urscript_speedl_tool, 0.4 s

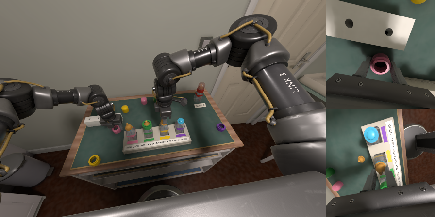R 6 463 340, 0 100 0, 13 0 -99, 25. L -302 615 373, 0 100 0, 99 0 13, 53. Base. Camera 643, 0 75 67, 100 0 0

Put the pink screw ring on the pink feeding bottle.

speedl(in_tool([0.000, -0.001, -0.017, 0.00, 0.00, 0.00]), a=5) # right
rq_move(190) # right
speedl(in_tool([0.000, 0.000, -0.018, 0.00, 0.00, 0.00]), a=5) # left
rq_move(151) # left
set_base([0.000, 0.000, 0.000])
